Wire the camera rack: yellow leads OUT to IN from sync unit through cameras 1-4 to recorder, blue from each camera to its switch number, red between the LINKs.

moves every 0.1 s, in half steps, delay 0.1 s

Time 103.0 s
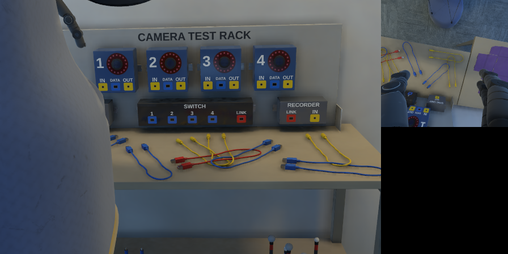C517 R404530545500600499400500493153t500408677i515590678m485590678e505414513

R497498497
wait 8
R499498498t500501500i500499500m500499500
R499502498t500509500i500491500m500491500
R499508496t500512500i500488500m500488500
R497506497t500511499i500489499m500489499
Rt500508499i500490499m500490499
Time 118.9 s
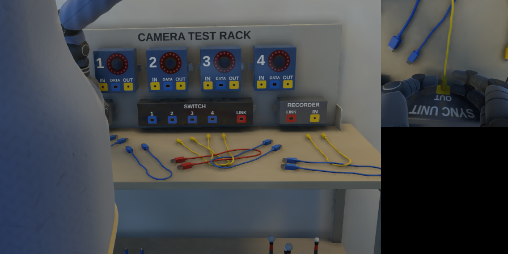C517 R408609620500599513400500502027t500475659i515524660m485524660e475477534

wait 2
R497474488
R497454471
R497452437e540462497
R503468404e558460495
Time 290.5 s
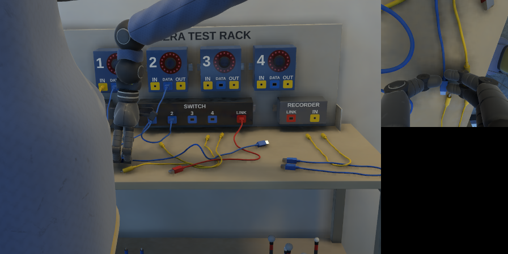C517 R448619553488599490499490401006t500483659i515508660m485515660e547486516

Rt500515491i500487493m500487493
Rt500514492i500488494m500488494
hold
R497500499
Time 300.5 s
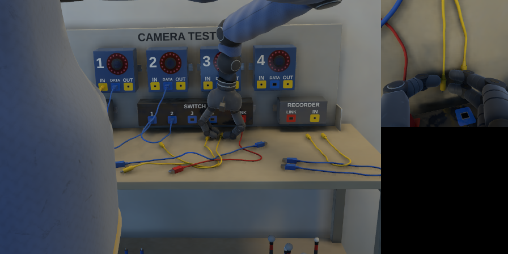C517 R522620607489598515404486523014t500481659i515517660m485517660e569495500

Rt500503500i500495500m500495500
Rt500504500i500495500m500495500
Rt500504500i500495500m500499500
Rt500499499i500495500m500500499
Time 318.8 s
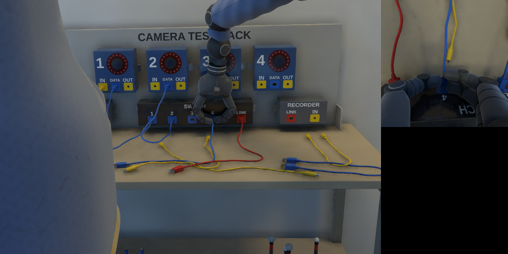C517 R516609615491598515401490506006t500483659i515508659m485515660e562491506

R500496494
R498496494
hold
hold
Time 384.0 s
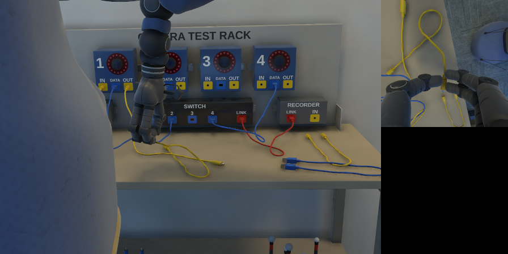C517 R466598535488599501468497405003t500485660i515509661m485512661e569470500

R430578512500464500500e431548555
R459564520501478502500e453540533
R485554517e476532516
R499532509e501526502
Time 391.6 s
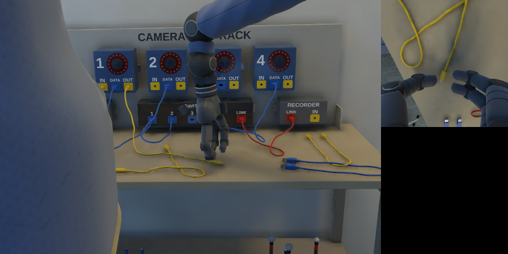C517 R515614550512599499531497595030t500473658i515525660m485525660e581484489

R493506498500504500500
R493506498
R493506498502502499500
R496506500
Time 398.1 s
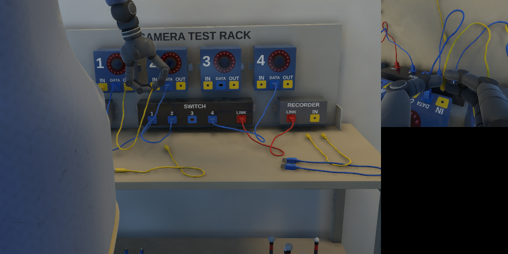C517 R466578607526596509404526503003t500485660i515508660m485512661e510446525

R501498519
hold
Rt500520486i500484490m500482489
R499500498502500499500
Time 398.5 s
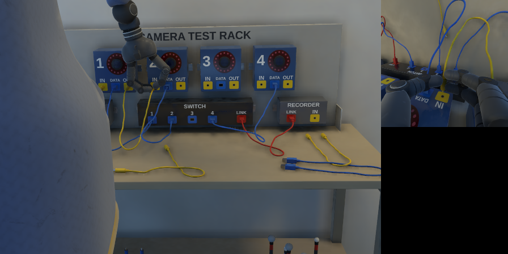C517 R467579611526596510403526504003t500485660i515508660m485512661e508448527

hold
hold
hold
R499496503
R499496509
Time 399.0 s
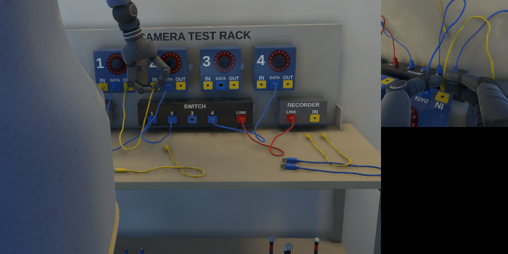C517 R467579611526596510404526504003t500485660i515508660m485512661e508448527

R498496511
R498496511
R499496509
R498498507
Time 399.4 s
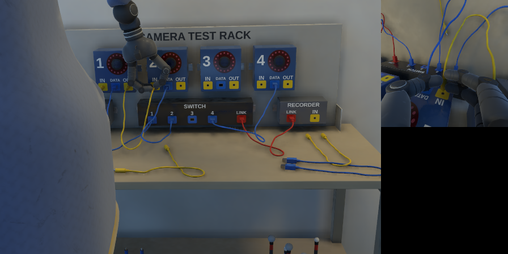C517 R467579614526596510404526504003t500485660i515508660m485512661e506449527

R498498505
R500496504
R500496504
R500496504
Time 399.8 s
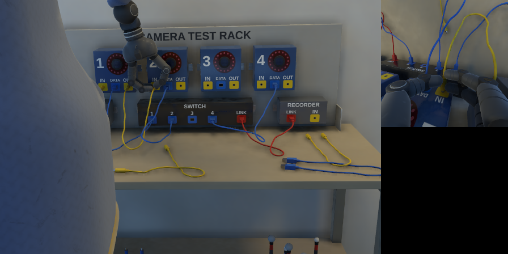C517 R467579616526596510404526504003t500485660i515508660m485512661e505450528

R500496504
hold
hold
R500496506
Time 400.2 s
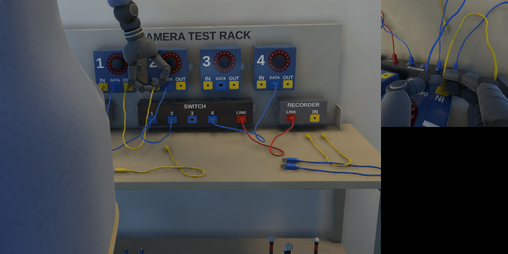C517 R467579616526596510404526504003t500485660i515508661m485512661e505450528

R500496511
R501496513
R499496513
R499496513
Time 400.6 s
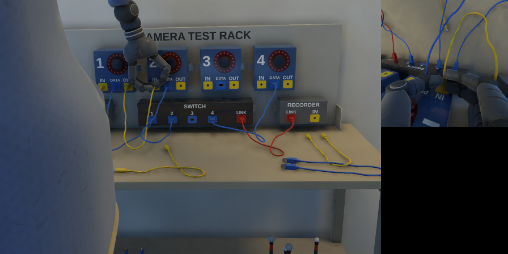C517 R467579618526596510404526504003t500485660i515508661m485512661e504451528

R500496515503498501500
R500496517
hold
hold
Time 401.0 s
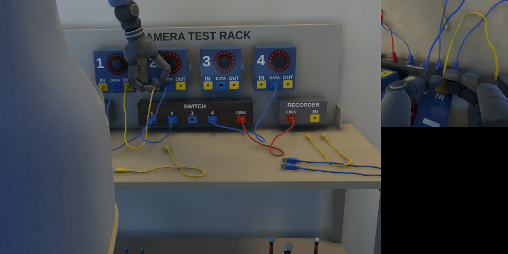C517 R467579618526596511403526503003t500485660i515508660m485512661e504451528

R500496504
R500496494
R499496492
hold
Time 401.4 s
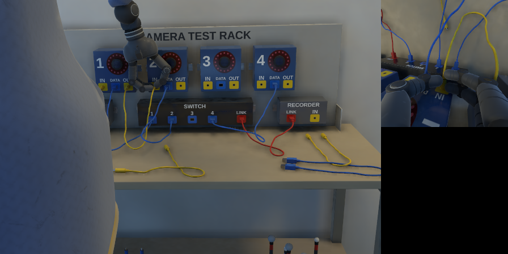C517 R467579618526596511403526503002t500485660i515508660m485512661e505451528

hold
Rt500518487i500487491m500484490
Rt500508494i500498496m500495495
Rt500495498i500511499m500507498
Rt500490499i500515500m500512499
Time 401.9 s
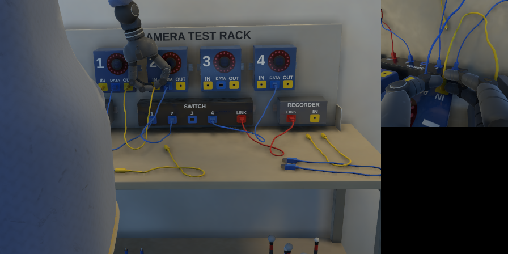C517 R467579618526596511403526503003t500485660i515508660m485512661e505450528

Rt500488501i500516501m500512500
Rt500493501i500508501m500507501
Rt500498500
hold
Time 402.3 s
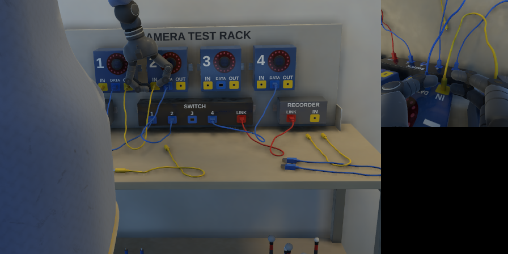C517 R467579617526596511403525503027t500475659i515524660m485523660e506450528

hold
hold
R492474486t500502500e493486498
R486454469i500498500m500499500
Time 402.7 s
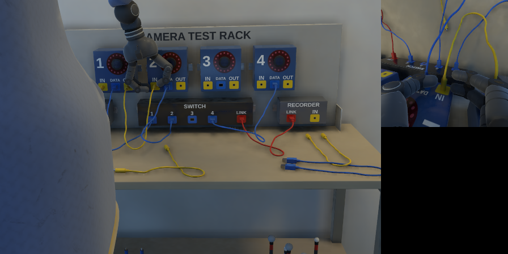C517 R467579617526596511403526503027t500475658i515524660m485524660e506450528

R486452430
R499466397
R538478399m500499500e582472468
R580486424497502503500e599482461
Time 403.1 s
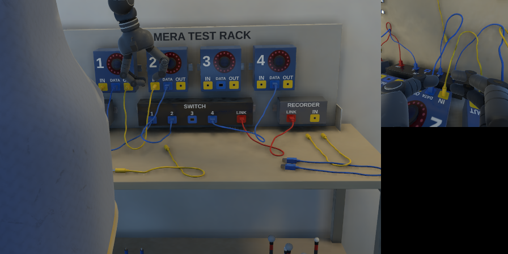C517 R466570601526596512403526503024t500477658i515522660m485523660e514442523

R609494455498502505500e608496458
R622498478498500505500e607506456
R626498492498500505500e600510454
R624496493498500507500e595510452
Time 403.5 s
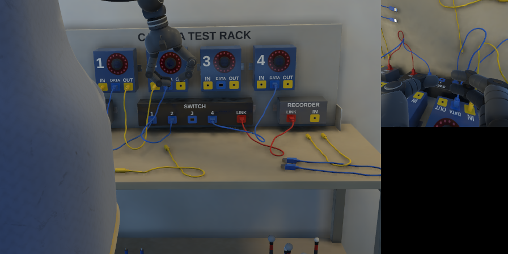C517 R490569593523597512403522503023t500477658i515522660m485522660e536438514

R624496493498500507500e594514448
R624494493500500506500e590514445
R626496492500500506500e584518446
R624498494501500508500e588536444
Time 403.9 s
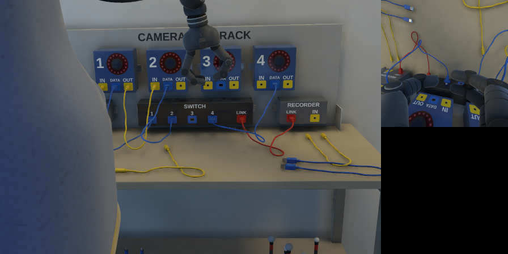C517 R517569593517598511402517503023t500477658i515522660m485522660e557440502

R623498495501500508500e587548442
R624498494500500506500
R624498492500500506500e568548448
R622494493501500508500e565550447
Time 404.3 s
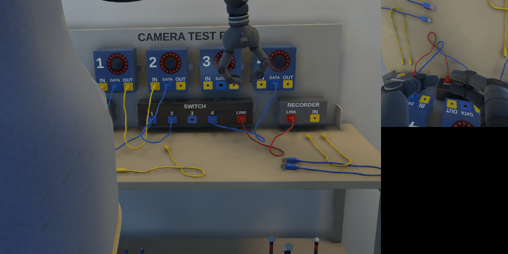C517 R544570592511599511401511503023t500477658i515522660m485522660e575447489

R626496492501500508500e551536454
R624496494500500506500
R624496494502500506500
R624496494502500506500e531540471
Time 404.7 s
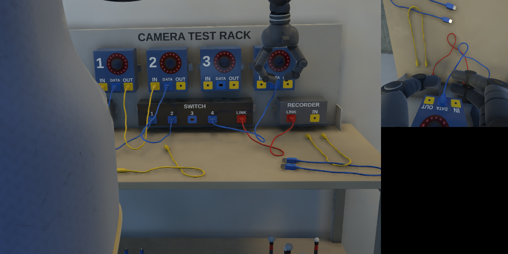C517 R571569591505599511400504503023t500477658i515522660m485522660e587453478

R624502494500500506500
R621512498500500506500
R604538509502500506500
R582566517502500506500
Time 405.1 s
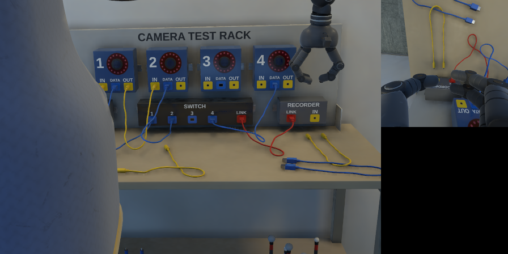C517 R597572591499599512400498503023t500477658i515522660m485522660e592460473

R551594525501500504500
R521608532501500504500
R502610533e453570566
R496600529503500501500
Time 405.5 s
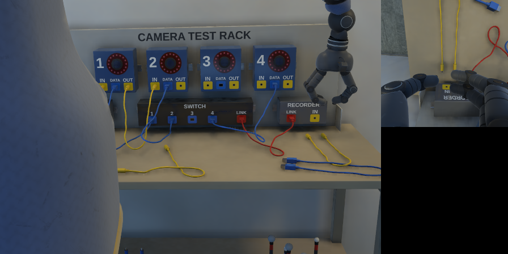C517 R608593597494599511400493502023t500477658i515522660m485522660e587471482

R496578523
R495554515e467568537
R494526507e477544524
Re486526514
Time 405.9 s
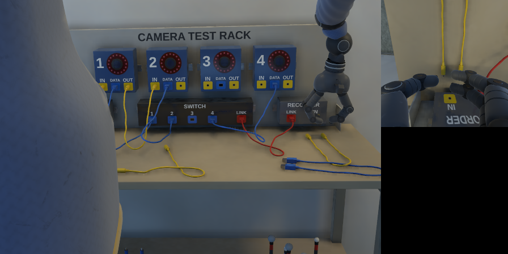C517 R608609602493599512400493502023t500477658i515522660m485522660e580483491

hold
hold
hold
hold
hold
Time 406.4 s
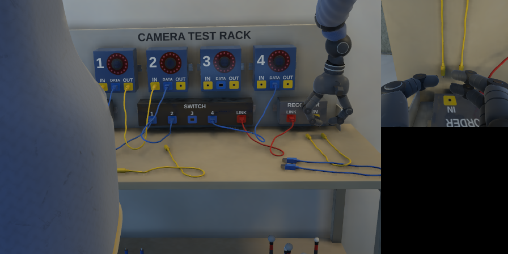C517 R607609602494599512400493502023t500477658i515522660m485522660e580485490

R495494498
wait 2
R499496496
hold
R499498496
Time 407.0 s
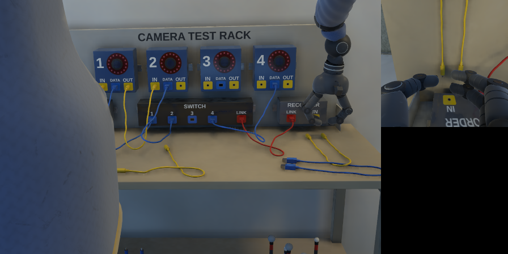C517 R607609602494599513400493502023t500477658i515522660m485522660e580485490

R498502494500498500500
R498506494
R497506493500498500500
R499506492
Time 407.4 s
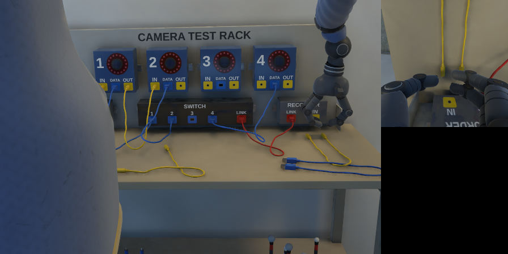C517 R607611602493599512400493501023t500477658i515522660m485522660e580485491

R499506492500498500500
R499506492
R497506493500498500500
R498506494500498500500
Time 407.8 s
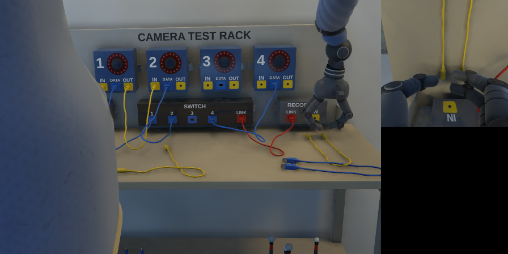C517 R608613601493599512400493500023t500477658i515522660m485522660e580486490

R498506494500498500500
R499506492500498500500
R499506492
R500506494500498500500
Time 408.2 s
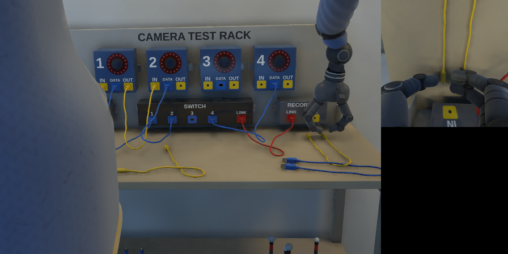C517 R608615600493599512400493498023t500477658i515522660m485522660e580487490

R498504494
R496506495502498499500
R498506494
R498506494
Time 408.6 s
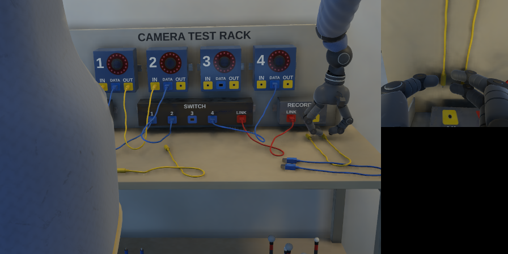C517 R608617600493599512400493497023t500477658i515522660m485522660e580488490

R499504496
R497506497
R499506496
R499506496
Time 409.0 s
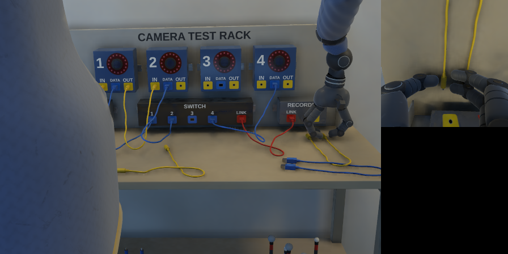C517 R608619599493599512400493497023t500477658i515522660m485522660e580490490

R499504496500500500500
R497504497
R497506497
R497494497
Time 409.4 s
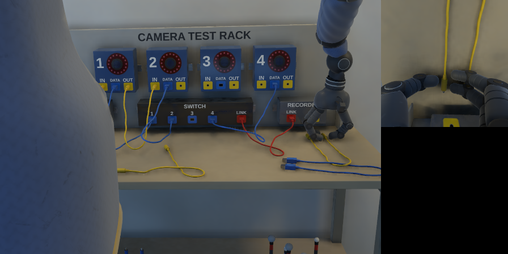C517 R608621599493599512400493497023t500477658i515522660m485522660e579491491

hold
hold
hold
hold
hold
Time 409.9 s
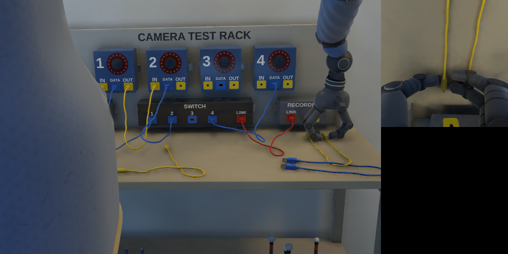C517 R608621599493599512400493497023t500477658i515522660m485522660e579491491

R497492497t500504500i500495500m500495500
hold
Rt500504500i500495500m500495500
R499494496t500503500i500495500m500495500
Rt500503500i500495500m500495500
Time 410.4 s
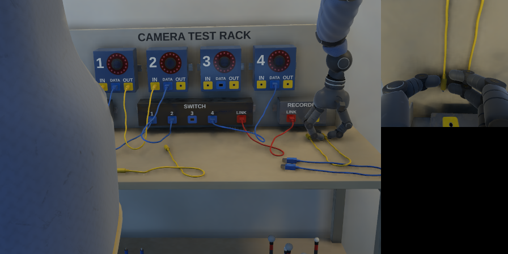C517 R608620599493599512400493497015t500480658i515518660m485518660e579491490

Rt500503500i500495500m500495500
Rt500504500i500495500m500495500
Rt500504500i500495500m500495500
Rt500499500i500495500m500499500
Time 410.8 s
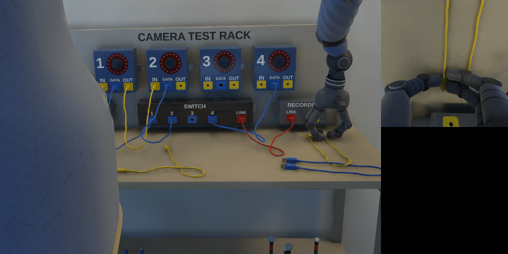C517 R608620599493599512400493497006t500484659i515512660m485512660e579491490

Rt500503498i500498499m500496498
Rt500510493i500494495m500491494
Rt500517489i500489492m500486491
Rt500518488i500488492m500484490
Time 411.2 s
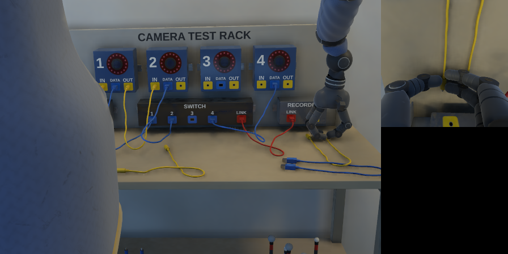C517 R608620599493599512400493497004t500484659i515509660m485512661e579491490

Rt500519488i500486492m500483490
hold
hold
Rt500520488i500485491m500482490
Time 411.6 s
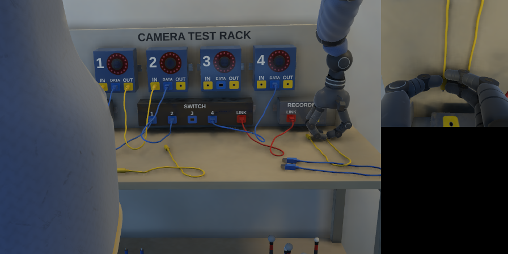C517 R608620599493599512400493497004t500485659i515509660m485512661e580491490

hold
hold
R496498495
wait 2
R497474486
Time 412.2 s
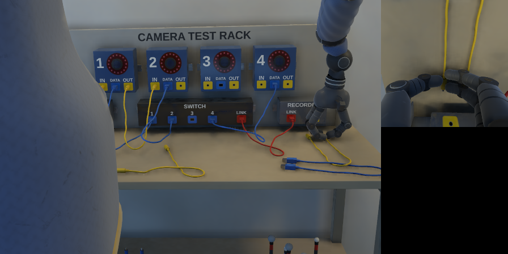C517 R608620599493599512400493497003t500485659i515509661m485512661e580490490

R494444474500498500500
R496410457500492500500t500520486i500484490m500481489
R492392441500484500500
R493394421498478501500
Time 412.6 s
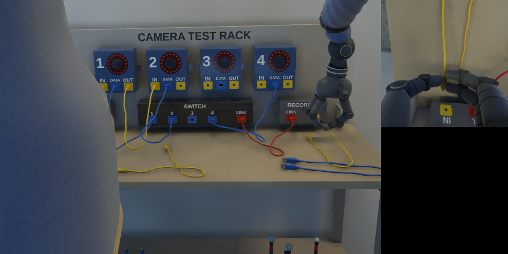C517 R607607593493599512400494493003t500485660i515509661m485512662e587483482

R493408406498476501500e552452419
R493416395498472501500
R493420393498470501500
R493422393498468501500
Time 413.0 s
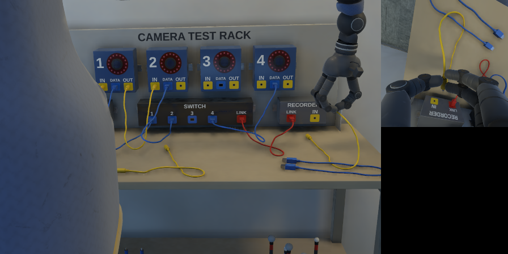C517 R606588574491599512404495474003t500485660i515509661m485512662e601472461

R489424390496468501500
R472432391496466500500
R451446397497464499500e527508421
R423472412498464501500e519508439
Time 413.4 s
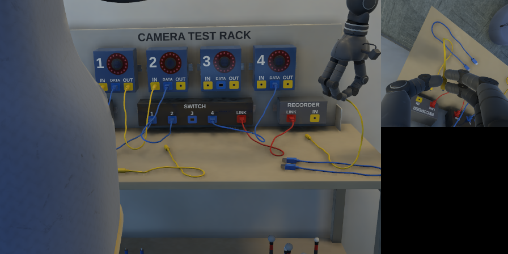C517 R602573551490599509412496452003t500485660i515509661m485512662e611471438

R399496428496464501500
R385518446496462500500
R380530461498462501500
R377540477498464501500
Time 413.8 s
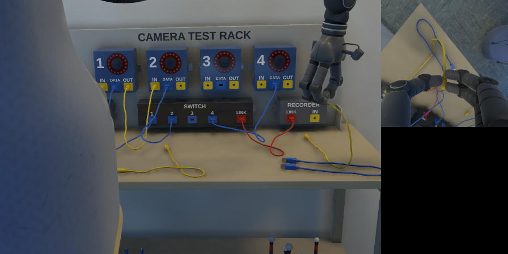C517 R581574537489599506428496431003t500485660i515509661m485512662e614474427

R378546490499466503500
R382552505501466502500e479484566
R385558515501466502500e473482579
R388560522500468500500e462486596
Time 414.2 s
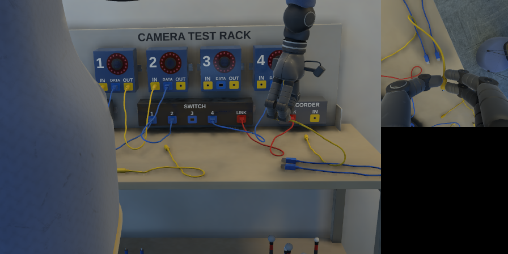C517 R556585536488599503448496415003t500485660i515509661m485512662e612472437

R389564524501470502500e460496595
R390564526501472502500e454502597
R396566526503474501500e450506597
R412574528503478501500
